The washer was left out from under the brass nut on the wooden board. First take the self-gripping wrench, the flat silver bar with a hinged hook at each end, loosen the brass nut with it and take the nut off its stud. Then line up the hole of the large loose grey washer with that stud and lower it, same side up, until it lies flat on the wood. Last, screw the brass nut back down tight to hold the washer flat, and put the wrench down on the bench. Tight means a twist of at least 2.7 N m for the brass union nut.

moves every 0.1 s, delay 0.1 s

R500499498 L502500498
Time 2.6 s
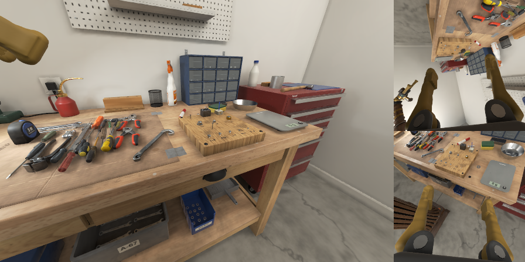C527 R605502312434558548571528564100e593415276 L451498296541562567416497554100e380442202

R501502498 L503503497
R501509498e494511507 L503510498e502509512
R501519499e494521508 L502520498e502519512
R501527499e495529508 L502528498e502527512
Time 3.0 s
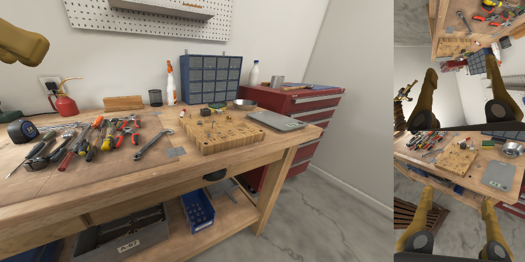C527 R605502312434558548571528564100e593414276 L451498295541563566416498554100e380441203

R501532499e496532508 L502533498e502530513
R502531498e496532508 L502532498e502530513
R502528498e494530507 L502529497e502528512
R501522498e491527506 L502523497e503524510
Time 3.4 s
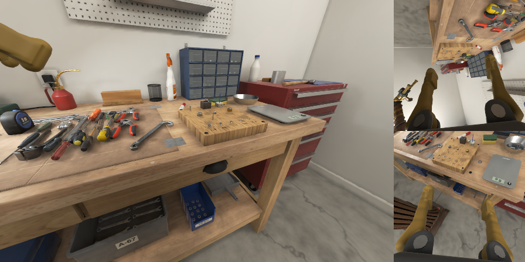C527 R605503312434558548571528564100e593414276 L451499296541563566416498554100e380442203

R501513499e490519505 Le504516509
Re490511505 L502507498
hold
hold
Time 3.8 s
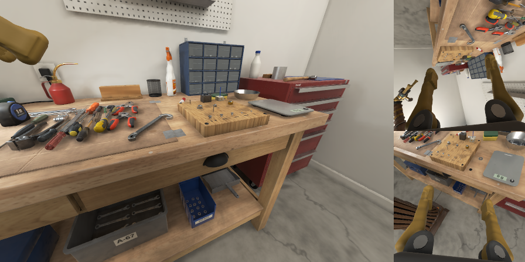C527 R605502312434559548571528564100e592414276 L451497296541563566416498554100e380442203

R501500498
hold
hold
R501500499
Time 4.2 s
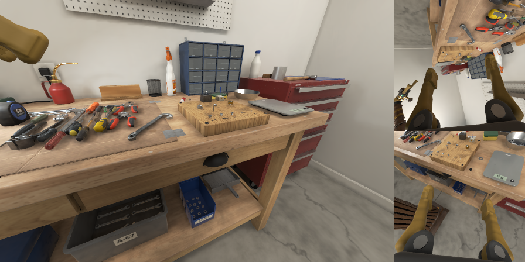C527 R605502312434559548571528564100e592414276 L451497296541563566416498554100e380442203

R500501501
R498502504501499499500
R495505509502497498500
R492507514503496497500
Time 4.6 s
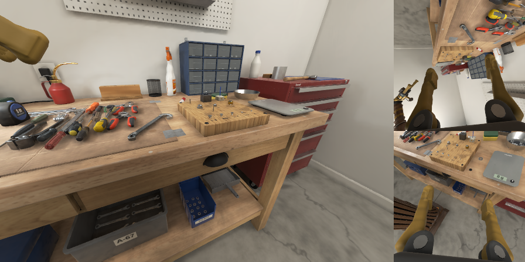C527 R605502313434559547571528565100e592415276 L451497296541563566416498554100e380442203

R488509520503495496500
R484511525504494495500
R479513530505493494500
R473514535506492494500e489507516
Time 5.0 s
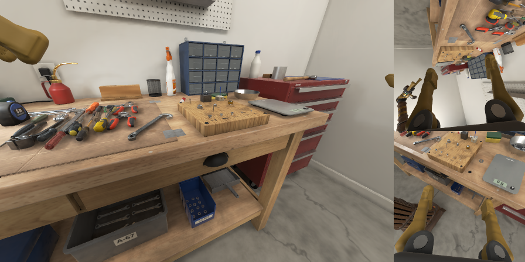C527 R599506322434560545568521571100e590416279 L451497296541563566416498554100e380442203

R468515539507491494500e489508517
R461515543508490494500e489509518
R455515545510490494500e487511520
R447514547511490494500e485512521
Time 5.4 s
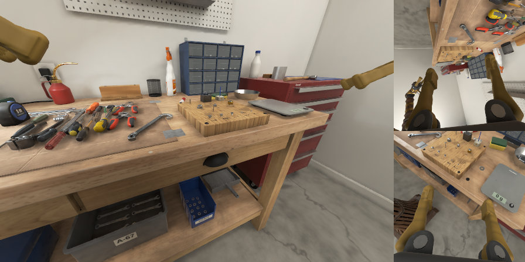C527 R588511336433561543560510579100e588417283 L451498296541563566416498554100e380442203

R439513547511491495500e484513522
R431510547511491495500e483514523
R423507545511491496500e483515523
R416503542512491497500e482516523
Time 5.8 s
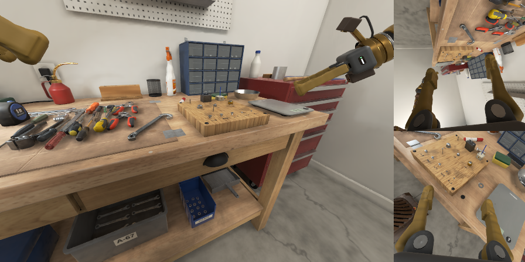C527 R570515350432560543553499585100e585419286 L451498296541563566416498554100e380442203

R409499537512492499500e481518524
R404495532511493500500e480519524
R401493525510493500500e479520525
R401492517510492498500e478521525
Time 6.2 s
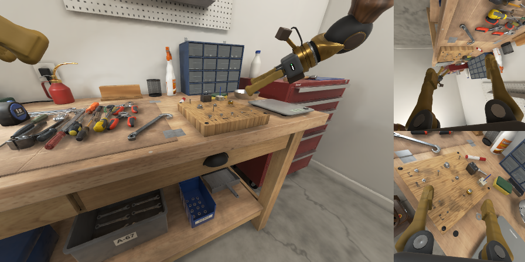C527 R541516363430556543544487589100e582422290 L451497296541563566416498554100e380442203

R403494508511491496500e477522525
R408498500512490491500e476524525
R415504491513488486500e474526525
R424510483514485480500e471526525
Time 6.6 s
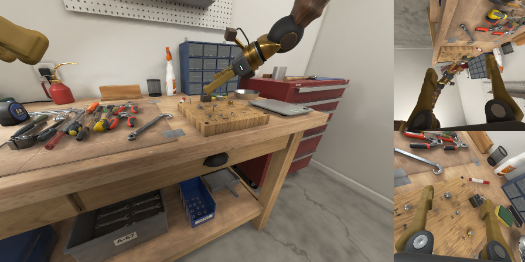C527 R507515367429557542531472591100e577427297 L451498296541563566416498554100e380442203

R434514477515482476500e476531526
R444513476517480473500e485539528
R455509479518480472500e485540526
R464505479518481473500e482535522
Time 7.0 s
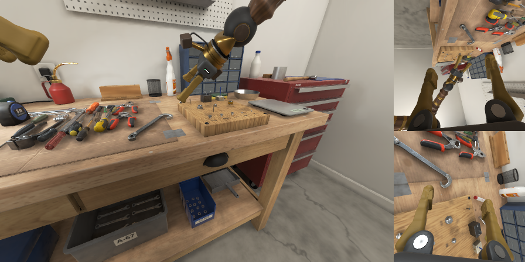C527 R487518363439569539501452588100e573435303 L451498296541563566416498554100e380442203

R472501476516481473500e482534520
R478495479513481475500e484533518
R486492482511482476500e485533517
R491489485509483478500e485531515
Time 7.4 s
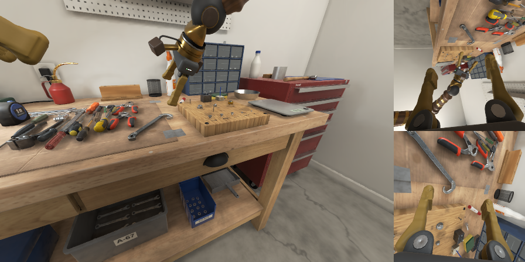C527 R479518358451578540472443577100e571440306 L451498296541563566416498554100e380442203

R496487486507484479500e486530514
R500486487506485481500e487528512
R504486489504486483500e487527511
R506486490503488485500e488524509
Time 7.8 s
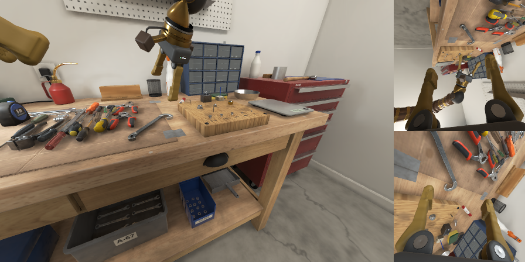C527 R477514353464585538444448564100e570449310 L451498296541563566416498554100e380442203

R507486491502490486500e488522508
R508488492501491488500e488519507
R508490493501492490500e488517506
R508492495500494492500e489515505
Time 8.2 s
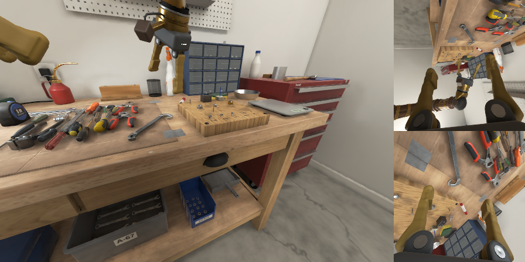C527 R479510351472589536431455557100e569452311 L451498296541563566416498554100e380442203

R506493496500495494500e489513504
R504495496
L502500498
hold
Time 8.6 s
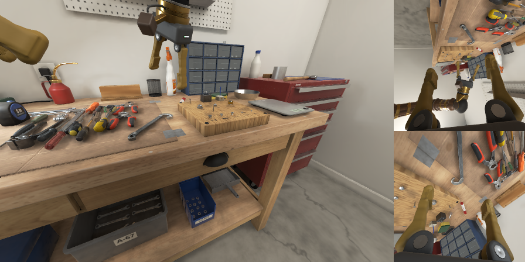C527 R480508350476591535426460554100e569454312 L451497296541563566416498554100e380442203

hold
hold
hold
hold
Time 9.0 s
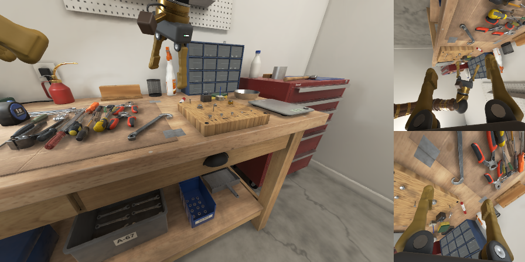C527 R481508350476591535426460553100e569454312 L451497296541563566416498554100e380442203

R501498497
hold
hold
hold
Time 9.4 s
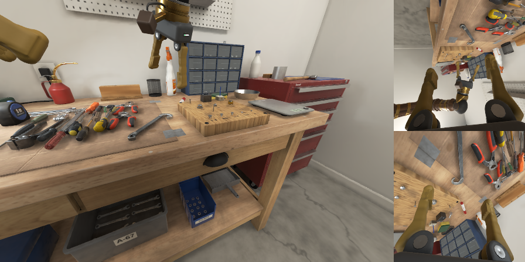C527 R481508350476591535426460553100e569454312 L451497296541563566416498554100e380442203

R493506498497496496460
R484513499495491491460
R477520499492487488460
R474523499491486487460
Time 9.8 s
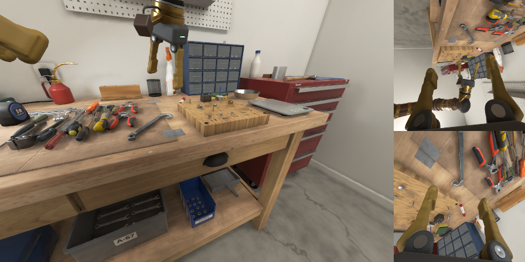C527 R477511350480594529419468549067e562455312 L451497296541563566416498554100e380442203

R475526499491485487467
R477527498491485486500
R481530497491485486500
R485532496491485486500
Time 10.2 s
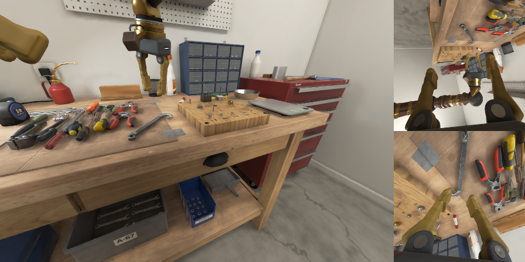C527 R469519351490598517409484539034e550459312 L451497296541563566416498554100e380442203

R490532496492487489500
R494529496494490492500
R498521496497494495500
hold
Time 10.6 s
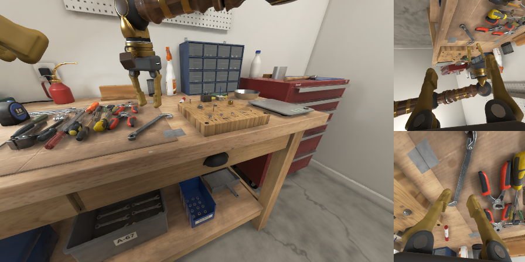C527 R465529351501600507404499527034e535466310 L451497296541563566416498554100e380442203

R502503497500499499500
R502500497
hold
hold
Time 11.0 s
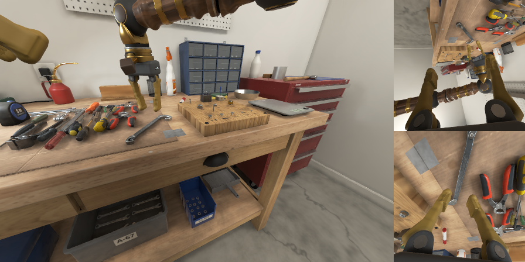C527 R465531351502600507403500525034e533468309 L451497296541563566416498554100e380442203

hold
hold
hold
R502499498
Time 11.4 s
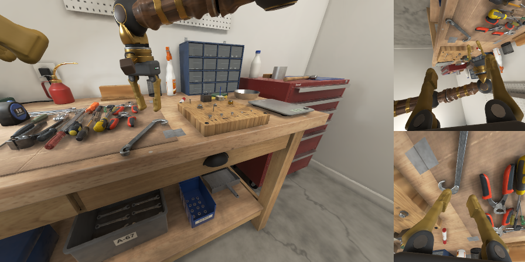C527 R465531351502600507403500525034e533468309 L451497296541563566416498554100e380442203

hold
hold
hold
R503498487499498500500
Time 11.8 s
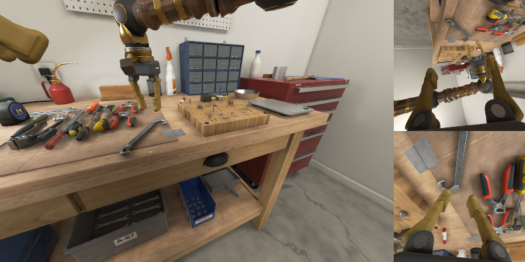C527 R465531351502600507403500525034e532468309 L451497296541563566416498554100e380442203

R503497476497495501500
R502495466496493501500
R502494462495491501500
R502494465496493501500
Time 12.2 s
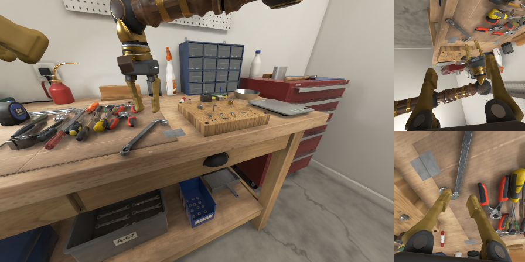C527 R465530343501600503402500519034e536466311 L451497296541563566416498554100e380442203

R502495471497494501500
R502497481
R501498489
hold
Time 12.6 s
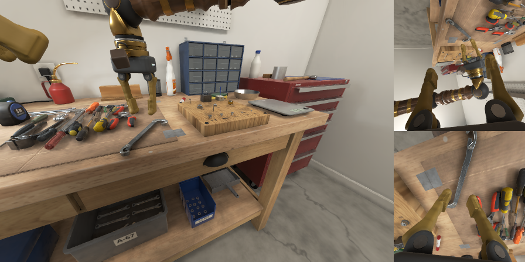C527 R465529336500600501401500514034e539465311 L451497296541563566416498554100e380442203

hold
hold
R502512497499500500496 L502500498492488487460
R502524496 L502500498484475474460
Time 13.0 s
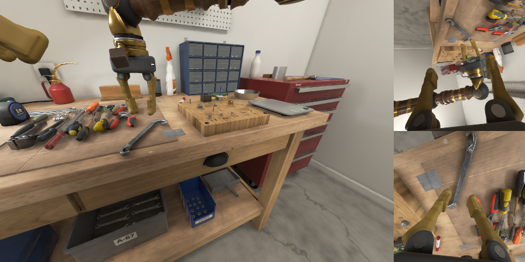C527 R465529336500600500401500514034e539465311 L451497296541563566416498554100e380442203

R502531496 L502500498478466464460
R501530496 L502500498476462460460
R501524497 L502500498476461459477
R501517497 L501500498475461458500
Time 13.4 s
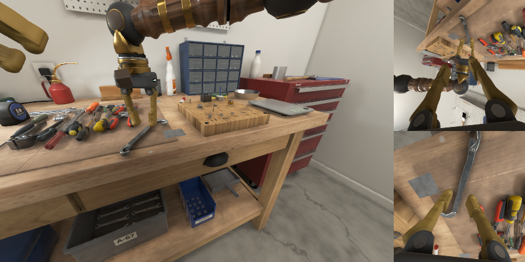C527 R465539335500600499401500514030e538471312 L451497296541563566412546510036e378445203

R501510498 L502501498475461458500
L501500498475461458500
L502500498475461458500
L502500498476463460500
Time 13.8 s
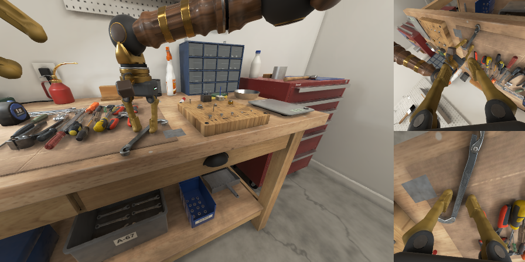C527 R465542335500600500401500514030e538472312 L451497296541562566448576461036e377449203

L502500498482473471500
L502500498490484483500
hold
hold
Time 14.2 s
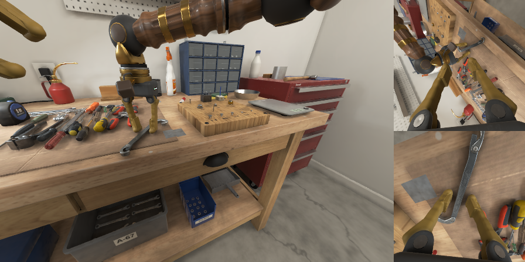C527 R465542335500600500401500514030e538472312 L451497296541562566480577440036e376451203

hold
hold
hold
hold
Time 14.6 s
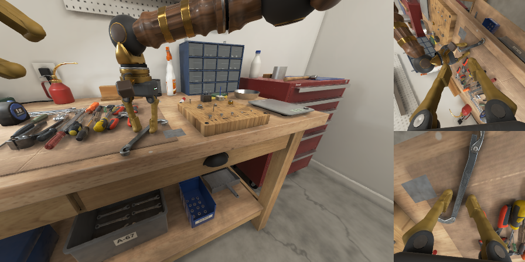C527 R465542335500600500401500514030e538472312 L451497296541562567481577440036e376451203

hold
L503500497
hold
hold
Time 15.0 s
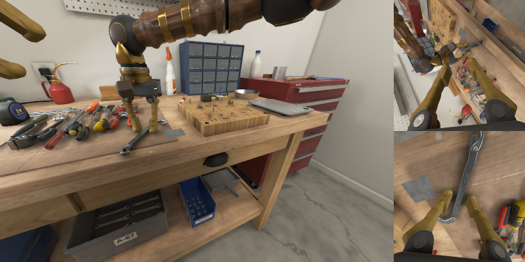C527 R465542335500600500401500514030e538472312 L451497295541562567481577440036e376451203

hold
hold
R502500498
R502501498
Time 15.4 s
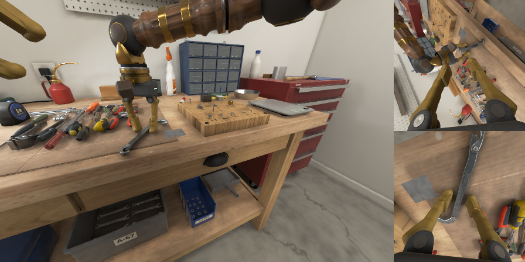C527 R465542335500600500401500514030e538472312 L451497295541562567481577440036e376451203

R502502498
hold
hold
R501500498501500500470
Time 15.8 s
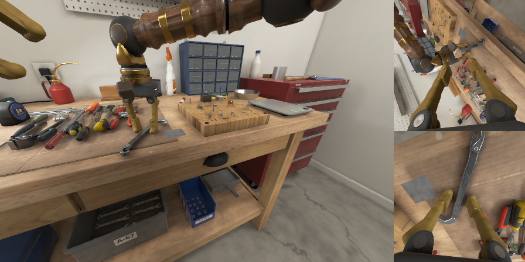C527 R465542335500600500401500514030e538472312 L451497295541562567481577440036e376451204

hold
hold
R501500498500500500500
hold
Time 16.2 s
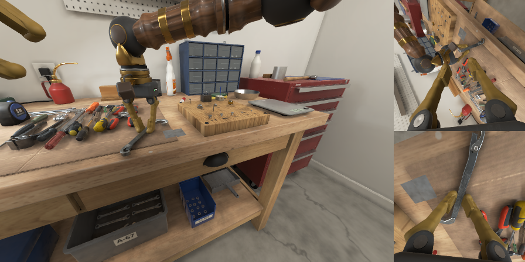C527 R465542335500600500401500514012e538472312 L451497295541562567481577440036e376451203

hold
hold
hold
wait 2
R502493498500501500500
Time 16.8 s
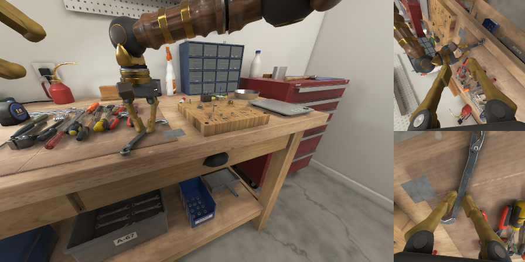C527 R465542335500600500401500514012e538472312 L451497295541562567481577440036e376451204

R503480498500503500500
R505470499500508500500
R507466499500514500500
R508469500500520500500
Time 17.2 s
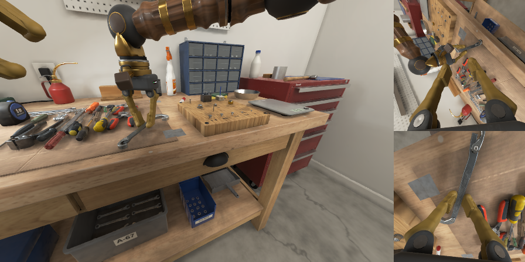C527 R466536335500600500402500521012e540468312 L451497295541562567481577440036e376451204

R509472500500523500500
R510473500500524500500
R512474500500524499500
R513474500500524499500
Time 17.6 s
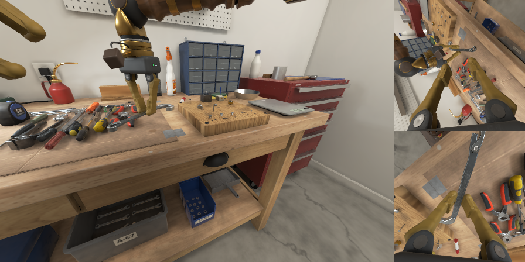C527 R469527336500600500411500546012e543463312 L451497295541562567481577440036e376451203

R514475500500524500500
R514476499500525500500
R516477500500525500500
R516477499500525500500
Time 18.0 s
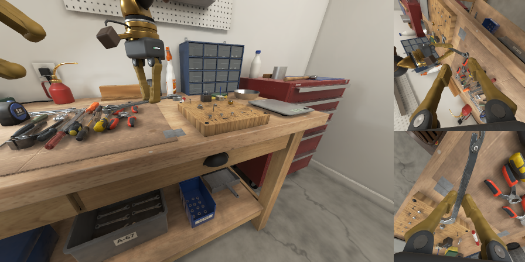C527 R473520336500600500425500566012e546460312 L451497295541562567481577440036e376451203

R517478499500524500500
R517478498500524500500 L507500501503498500500
R518479498500524499500 L517500507510495500500
R519479497500525499500 L528501512516492499500e504524542
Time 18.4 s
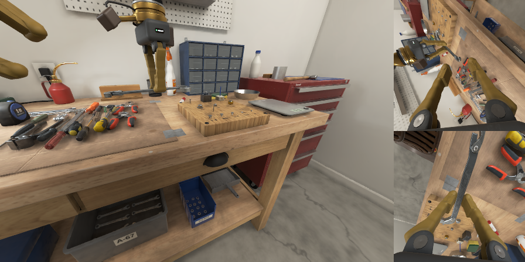C527 R478513336500600500448500586012e553454312 L453498296540560569482579442036e377451205

R520480497500525499500 L535500516520490498500e504540553
R520480495500525500500e508498500 L539498518522489497500e508559562
R520481494500524500500 L539496518524489496500e516577563
R520482492500524500500e501502502 L539496518525488496500e524588561
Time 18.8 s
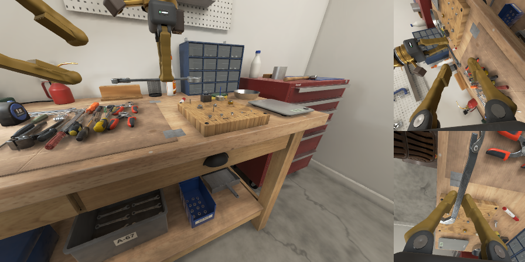C527 R484507336500600500474500597012e559451311 L464499302532543585488590459036e379466223

R520482491500524500500e508497499 L537496518525487496500e533588555
R520484488500524500500 L537496517524487496500e542584549
R521485487500525500500 L537497517524487496500e549583539
R520486482500521500500 L537498516522489497500e552579528
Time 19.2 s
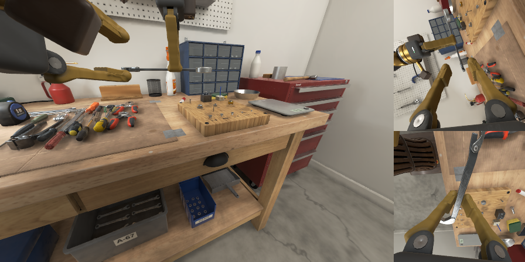C527 R490502333500600501497499600012e564449310 L474498307523521595496598480036e388486237

R520487477 L537500515518490498500e553572519
R517489477 L531500512513493499500e543555510
R511493483
L510500502504498500500
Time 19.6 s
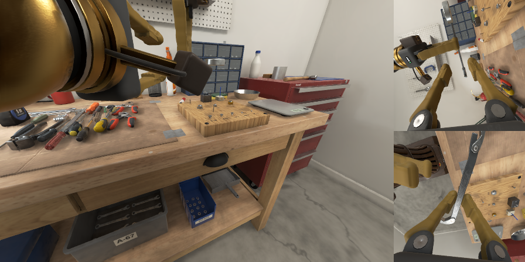C527 R496499327500600501512499599012e572445308 L486498313513501599500600499036e408512246

hold
hold
hold
hold
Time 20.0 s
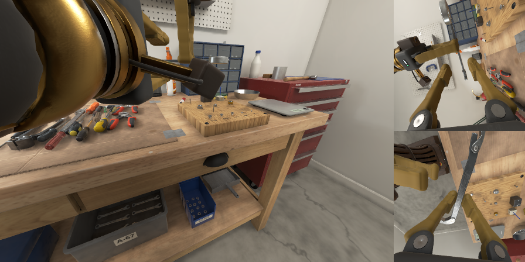C527 R496499326500600500512500599012e572445308 L487498313512500599500600500036e409514246

hold
hold
L502499509e500503498
L503499520e505509498
L505499530e511516497
